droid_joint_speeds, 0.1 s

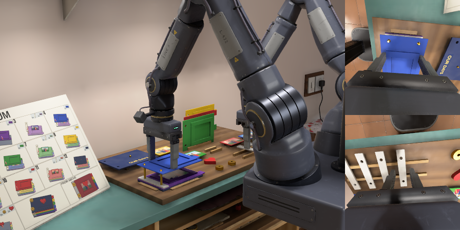R joints -20 38 -11 120 -26 30 35, 381 -137 51, 0 0 -100, -1 100 0, 36. L joints -18 30 -28 116 -12 35 -87, 405 247 83, 0 1 -100, 100 1 0, 83. Torso joints 580. Base. Camera -524 1078 519, 71 -67 -24, -69 -73 -2

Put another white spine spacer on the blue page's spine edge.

[0.01, 0.08, -0.01, -0.03, -0.01, -0.06, 0.01, 0.67, 0.05, 0.05, 0.01, 0.02, 0.00, -0.08, -0.02, 0.34, 0.000, 0.000, 0.000, 0.00]
